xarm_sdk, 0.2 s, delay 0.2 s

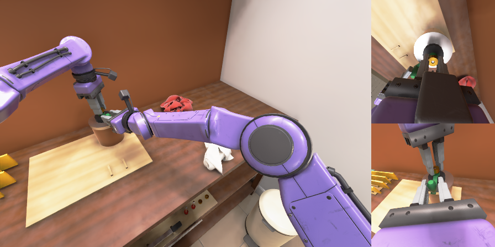R 588 300 167, 49 83 -26, 86 -51 1, 27. L 632 355 170, 0 0 -100, 100 -1 0, 23. Base. Camera 135 3 531, 76 3 -65, 3 -100 0
right.set_servo_cartesian([588.4, 299.9, 167.1, 178.9, -74.8, 60.7])
right.set_gripper_position(246)
left.set_servo_cartesian([631.7, 355.4, 169.5, 179.8, 0.0, 89.4])
left.set_gripper_position(210)
base.move(0.0, 0.0, 0.0)

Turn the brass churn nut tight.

right.set_servo_cartesian([588.1, 299.8, 167.2, 178.9, -74.7, 60.7])
right.set_gripper_position(245)
left.set_servo_cartesian([631.9, 355.5, 169.2, 179.9, 0.0, 25.0])
left.set_gripper_position(2)
